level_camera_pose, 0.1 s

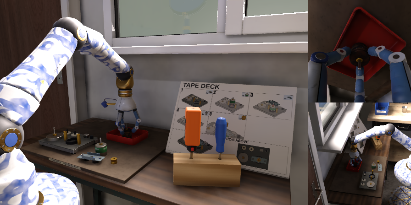R -124 322 964, 0 100 0, 48 0 88, 41, tips 0 -28 147, 24 14 147, -26 15 147. Base. Camera 377, 0 20 98, 100 1 0
R469580491500600500548500588041t500500500i500500500m500500500 B500500500

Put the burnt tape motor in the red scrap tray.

R469581491500600500548500588051t500494500i506503500m496502500
